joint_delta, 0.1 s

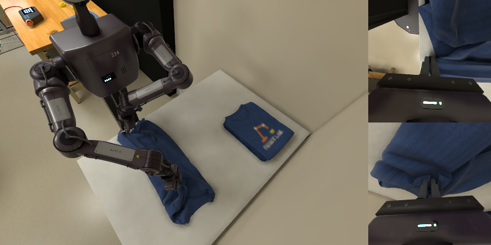R joints 78 16 -100 59 -52 -8 85, 649 -52 44, 31 17 -94, -71 69 -10, 7. L joints 82 0 -120 117 -50 -22 110, 195 -85 26, -7 -26 -96, 100 1 -7, 4. Torso joints 759. Base. Camera 819 -166 942, -41 35 -84, 65 76 0

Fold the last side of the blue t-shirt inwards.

R498505500503503499499499 L498501498499502500497497 B500500500
